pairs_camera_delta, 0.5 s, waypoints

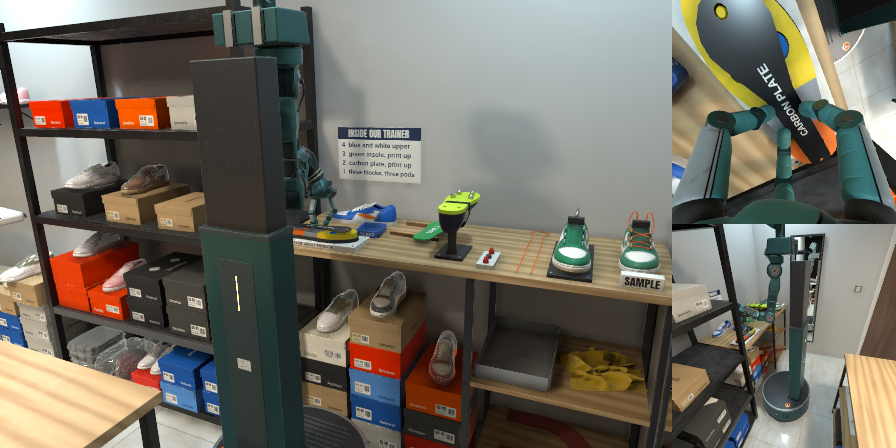R -59 -5 1838, -1 98 19, -100 0 -6, 32, tips 0 -21 151, 25 15 154, -19 11 152. Base. Camera 559, -3 -96 -27

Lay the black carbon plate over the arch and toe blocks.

position x=+0 y=+5 z=+1 grip=-15 thumb thumb_x=+0 thumb_y=-3 thumb_z=+0 index index_x=-5 index_y=-3 index_z=-2 middle middle_x=-1 middle_y=+0 middle_z=-1
